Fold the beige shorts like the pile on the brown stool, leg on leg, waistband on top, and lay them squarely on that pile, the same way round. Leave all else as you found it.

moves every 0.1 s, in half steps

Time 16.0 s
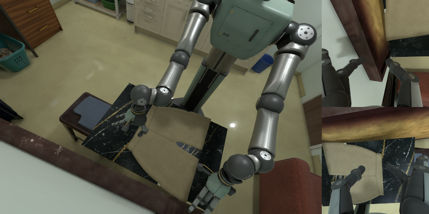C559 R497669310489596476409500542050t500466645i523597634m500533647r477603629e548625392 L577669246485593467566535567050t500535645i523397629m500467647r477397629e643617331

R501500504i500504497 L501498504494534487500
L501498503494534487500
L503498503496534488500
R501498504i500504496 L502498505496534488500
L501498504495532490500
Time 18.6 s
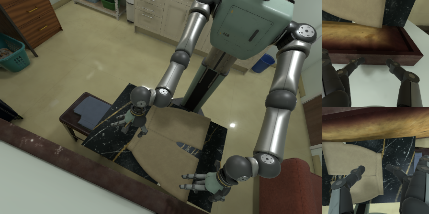C559 R497670310490597477409500542050t500466645i523601631m500533647r477603629e548624391 L576670245485593467591500458050t500535645i523397629m500467647r477397629e642604327

hold
hold
L501496509
hold
L504496506
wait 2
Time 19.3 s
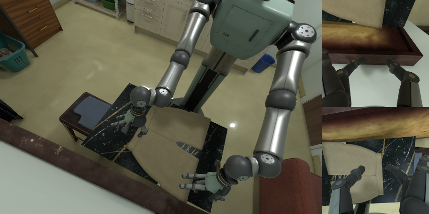C559 R497670310490597477409500542050t500466645i523601631m500533647r477603629e548624391 L576670246485593467591500458050t500535645i523397629m500467647r477397629e642604327

R502500505 L502498507
R502504505e500498494 L502504507e493500502
R501512504e500506494 L502512505e493508502
R501520504e499516496 L502520505e493516502
R501526504e499524496 L502526505e493522502
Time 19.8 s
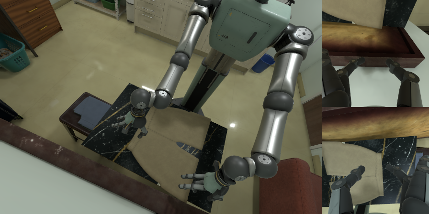C559 R497674310490597477409500542050t500466645i523601631m500533647r477603629e548627391 L576674246485593467591500458050t500535645i523397629m500467647r477397629e642607327

R501536504e499532496 L502536505e493532502
R501542504e501536496 L502542505e493536502
R501548504e503538497 L502548507e492538504
R501546504e503536497 L502544505e493536502
R502540505e501534496 L502540505e493536502
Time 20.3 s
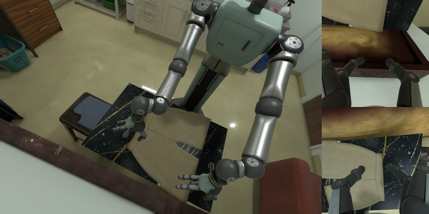C559 R497687310490597477409500542050t500466645i523601631m500533647r477603629e549638391 L576687246485593467591500458050t500535645i523397629m500467647r477397629e642618327

R502534505e499532496 L502536507e493534502
R502536505e499534496 L504538508e493534502
R501538503e499534496 L502538505e493536502
R501540503e499534496 L502538505e493536502
R501538504e499536497 L502538505e493536502
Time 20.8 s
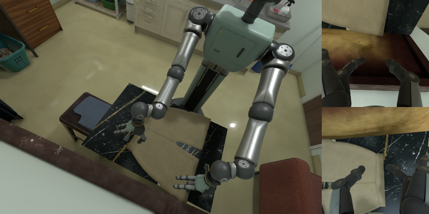C559 R497698310490597477409500542050t500466645i523601631m500533647r477603629e549650391 L576698246485593467591500458050t500535645i523397629m500467647r477397629e642630327

R501538504e499536497 L502538505e493534502
R501536504e499534496 L502536505e493534502
R502540505e499534496 L502538505e493536502
R502538505e499536496 L502538505e493536502
R501540504e499536497 L502540505e493536502
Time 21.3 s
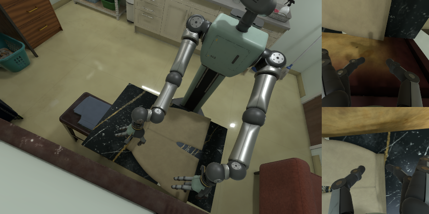C559 R497710310490597477409500542050t500466645i523601631m500533647r477603629e549661391 L576710246485593467591500458050t500535645i523397629m500467647r477397629e642641327

R499536502e499534497 L502536505e496534501
R501538504e501534496 L502538505e495534502
R502538505e499534496 L502538505e493534502
R503538503e499534496 L502536505e493534502
R501538503e499536497 L502538505e496536501
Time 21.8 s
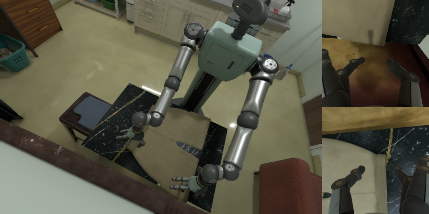C559 R497721310490597477409500542050t500466645i523601631m500533647r477603629e549672391 L576721246485593467591500458050t500535645i523397629m500467647r477397629e642652327

R501536504e499534497 L502538505e495536502
R501536504e499534497 L502536505e495534502
R501536504e499532496 L502534505e494532500
R501536504e499534496 L502534505e494534500
R501540503e499538497 L502540505e495538502
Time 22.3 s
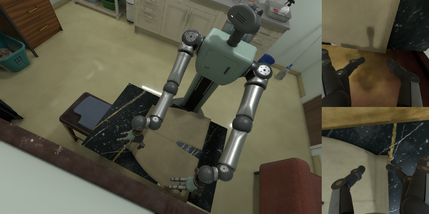C559 R497732310490597477409500542050t500466645i523601631m500533647r477603629e549683391 L576732246485593467591500458050t500535645i523397629m500467647r477397629e642663327

R501538503e499536497 L502538505e493536502
R501538504e499536497 L502538505e493536502
R501534504e499534497 L502534505e496536501
R501528504e497530497 L502528505e496530501
R501518503e498522495 L502518505e494522500
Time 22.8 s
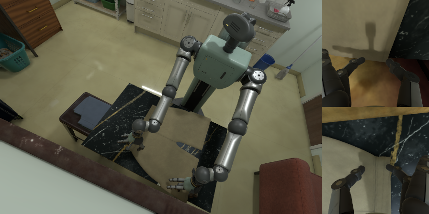C559 R497742310490597477409500542050t500466645i523601631m500533647r477603629e548694391 L576742246485593467591500458050t500535645i523397629m500467647r477397629e642674327

R501510503e498510495 L501508503e494510500
Re499500497 Le493500502
L502498505
hold
L502500505
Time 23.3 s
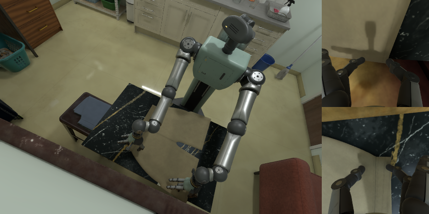C559 R497743310490597477409500542050t500466645i523601631m500533647r477603629e548696391 L576742246485593467591500458050t500535645i523397629m500467647r477397629e642676327

hold
L501500504
R501502504 L498502506
R501506504 L498506506
R501508503 L498508506
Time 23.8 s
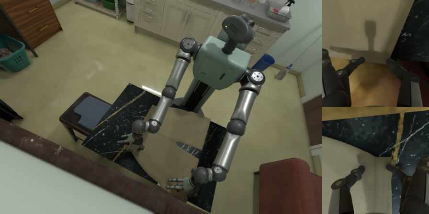C559 R497744310490597477409500542050t500466645i523601631m500533647r477603629e548697391 L576744246485593467591500458050t500535645i523397629m500467647r477397629e641676327

R503508503 L496508505
R503508503 L495508507
R501506504 L498506506
R501504504 L502504505
R501504503 L502504505
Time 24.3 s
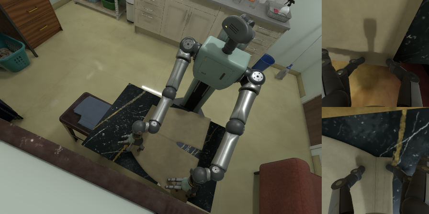C559 R497746310490597477409500542050t500466645i523601631m500533647r477603629e549697391 L575746246485593467591500458050t500535645i523397629m500467647r477397629e640677328

R501504503 L502504505
R501504503 L502504505
R501504503 L502504505
R501506503 L503506503t500500499
R501508503501500498500 L503508503
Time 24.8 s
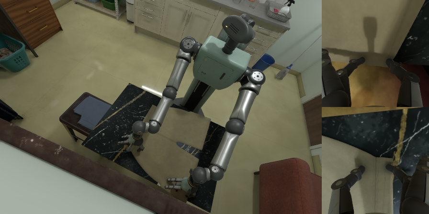C559 R497747310489597477409500542050t500466645i523601631m500533646r477603629e550698391 L575747246485593467591500458050t500535645i523397629m500467646r477397629e639677328

R501498503 L502498505
R501498503500500500500 Lt500499500
hold
hold
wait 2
R501500504501500498500 L501500503
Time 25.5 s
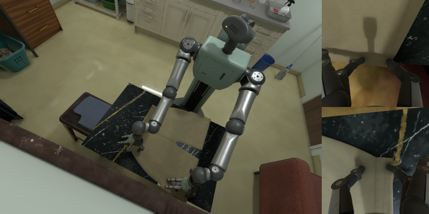C559 R497747310489597477409500542050t500466645i523601631m500533647r477603629e550698391 L575747246485593467591500458050t500535645i523397629m500467646r477397629e640677328

R501502504 L501502503
R499504502 L501504503
Lm500499501
hold
R501504503
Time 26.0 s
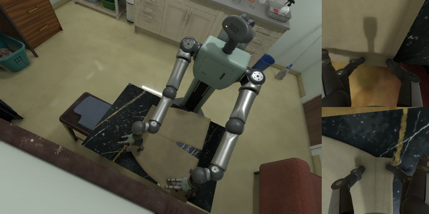C559 R497747310490597478409500542049t500466645i523601631m500533646r477603629e549697391 L574747246485593467591500458050t500534645i523397629m500467647r477397629e639676328

R501506503 L501506503
hold
Lt500500501
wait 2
R502506501t500504500i500502498m500497501 L501506504t500497500m500503500
R504506499t500505500m500496501 L500506506t500495500m500505500
R506506500t500505500 L497506508t500494500
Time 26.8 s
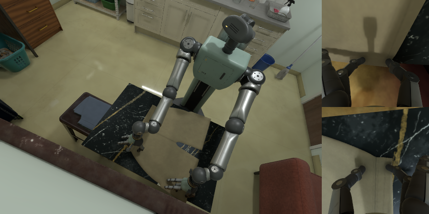C559 R497747310489597478409500542047t500467645i523600631m500532647r477603629e550697391 L574747246485593467591500458047t500533645i523397629m500469647r477397629e638676328

R506506500t500506500m500495500 L495506507500500500500t500494500m500505500
R508506501t500506500m500495500 L495508507t500494500m500505500
R508506501t500506500m500495500 L495508507t500494499m500505500
R506506500t500506500m500495500 L497506508t500494499m500505500
R506506500t500506500m500495500 L497506508t500494500m500505500
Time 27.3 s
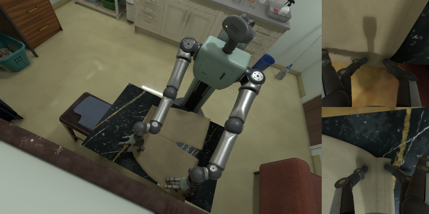C559 R499747309490597478409500542037t500474645i523600632m500528646r477603629e550697390 L572747247485593467591500458035t500527645i523397629m500475646r477397629e637676329

R506506500t500506499m500495500 L497506508m500504500
R506506500t500506499 L497508508t500495500m500504500
R506506500t500506499m500496500 L497508508t500495500m500504500
R506506500t500505500m500496500 L495508507t500495500m500504500
R508506501t500505500m500496500 L495508507t500495500m500504500
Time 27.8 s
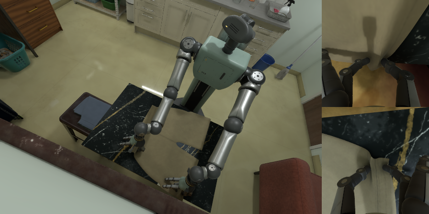C559 R500747308490597478409500542026t500480645i523600632m500524646r477603629e551697390 L571747247485593467591500458024t500522645i523397629m500480646r477397629e636675329

R508506501t500505500m500496500 L497508509t500495500m500504500
R506506500t500505500m500496501 L497508509t500495500m500504501
R506506500t500505500 L495508507t500495500m500504501
R508506501t500505500m500496500 L495508509t500495500m500504500
R508508501t500505500m500495500 L497508509t500495500m500505500
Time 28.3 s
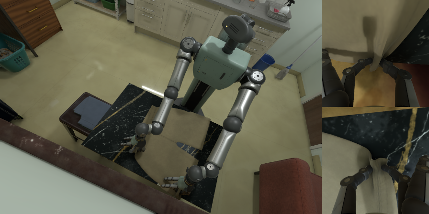C559 R502747308490597478409500542018t500485645i523600632m500521647r477603629e552697390 L570747248485593467591500458013t500517645i523397629m500486646r477397629e635675330

R506508500t500505500m500495500 L499508508t500495500m500504500
Rt500505500m500500501 L500508506m500504500
Rt500506500m500500499 Lt500495500m500505500
R503506503t500506500 Lt500501500m500505500
Rt500506497i500502498m500490497 Lm500505500
